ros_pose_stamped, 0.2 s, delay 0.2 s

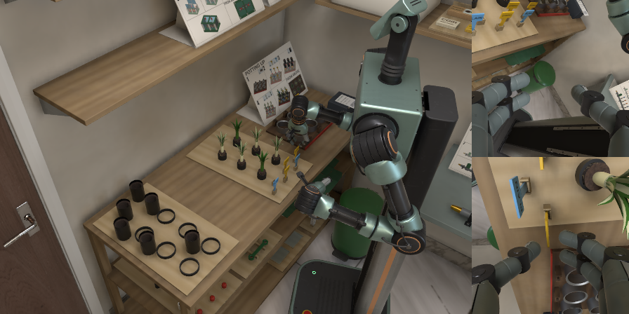R 327 -323 126, -2 -20 -98, 94 -35 5, 19, tips 0 -19 145, 12 17 147, -12 17 147. L 207 52 254, -8 -84 -53, -73 -31 60, 44, tips 0 31 145, 12 -30 147, -12 -30 147. Base. Camera 198 1221 1409, 19 -72 -67, -97 -26 0
right_pose: {position: {x: 0.3273, y: -0.3228, z: 0.1265}, orientation: {x: 0.819, y: 0.565, z: -0.066, w: 0.078}}
right_gripper: {position: 0.0193}
right_thumb: {thumb_x: 0.0000, thumb_y: -0.0190, thumb_z: 0.1450}
right_index: {index_x: 0.0115, index_y: 0.0173, index_z: 0.1467}
right_middle: {middle_x: -0.0115, middle_y: 0.0175, middle_z: 0.1466}
left_pose: {position: {x: 0.2068, y: 0.0517, z: 0.2540}, orientation: {x: 0.794, y: -0.369, z: 0.163, w: 0.456}}
left_gripper: {position: 0.0442}
left_thumb: {thumb_x: 0.0000, thumb_y: 0.0314, thumb_z: 0.1455}
left_index: {index_x: 0.0115, index_y: -0.0299, index_z: 0.1465}
left_middle: {middle_x: -0.0115, middle_y: -0.0299, middle_z: 0.1465}
base: {forward: 0.0000, left: 0.0000, turn_left: 0.000}

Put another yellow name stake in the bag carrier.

right_pose: {position: {x: 0.3280, y: -0.3230, z: 0.1237}, orientation: {x: 0.819, y: 0.565, z: -0.066, w: 0.078}}
right_gripper: {position: 0.0192}
right_thumb: {thumb_x: 0.0000, thumb_y: -0.0191, thumb_z: 0.1450}
right_index: {index_x: 0.0115, index_y: 0.0174, index_z: 0.1467}
right_middle: {middle_x: -0.0115, middle_y: 0.0172, middle_z: 0.1465}
left_pose: {position: {x: 0.2068, y: 0.0515, z: 0.2540}, orientation: {x: 0.794, y: -0.369, z: 0.163, w: 0.456}}
left_gripper: {position: 0.0446}
left_thumb: {thumb_x: 0.0000, thumb_y: 0.0311, thumb_z: 0.1458}
left_index: {index_x: 0.0115, index_y: -0.0310, index_z: 0.1467}
left_middle: {middle_x: -0.0115, middle_y: -0.0310, middle_z: 0.1467}
base: {forward: 0.0000, left: 0.0001, turn_left: 0.000}
